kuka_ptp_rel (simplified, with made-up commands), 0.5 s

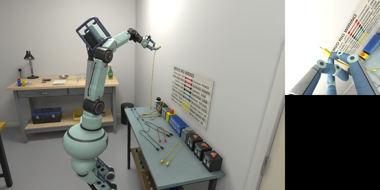R joints -45 1 64 -57 67 -131, 515 211 691, 89 -14 -43, -44 -2 -90, 13, tips 0 29 102, 8 0 143, -8 -1 143. Torso joints 266. Base. Camera 4 -1278 795, 24 92 -32, 97 -25 3

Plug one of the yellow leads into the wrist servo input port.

PTP_REL {A1 0.29, A2 0.05, A3 0.51, A4 0.01, A5 -0.41, A6 0.76}
GRIP(11.5)
